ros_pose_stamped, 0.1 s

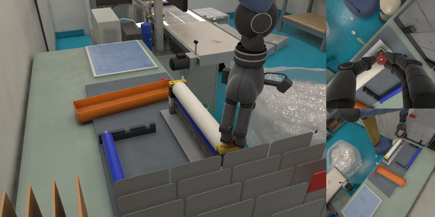R 615 -330 1030, 0 0 -100, 84 54 0, 19, tips 0 -22 176, 15 19 178, -15 20 178. Base. Camera 1008 55 1442, -39 -74 -54, -88 47 -2
pose: {position: {x: 0.6149, y: -0.3297, z: 1.0305}, orientation: {x: -0.479, y: -0.878, z: -0.002, w: 0.001}}
gripper: {position: 0.0190}
thumb: {thumb_x: 0.0000, thumb_y: -0.0220, thumb_z: 0.1765}
index: {index_x: 0.0152, index_y: 0.0192, index_z: 0.1776}
middle: {middle_x: -0.0152, middle_y: 0.0199, middle_z: 0.1779}
base: {forward: 0.0000, left: 0.0000, turn_left: 0.000}

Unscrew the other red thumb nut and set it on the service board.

pose: {position: {x: 0.6156, y: -0.3294, z: 1.0308}, orientation: {x: -0.286, y: -0.958, z: 0.001, w: -0.003}}
gripper: {position: 0.0034}
thumb: {thumb_x: 0.0000, thumb_y: -0.0120, thumb_z: 0.1725}
index: {index_x: 0.0152, index_y: 0.0122, index_z: 0.1746}
middle: {middle_x: -0.0152, middle_y: 0.0119, middle_z: 0.1749}
base: {forward: 0.0000, left: -0.0001, turn_left: 0.000}
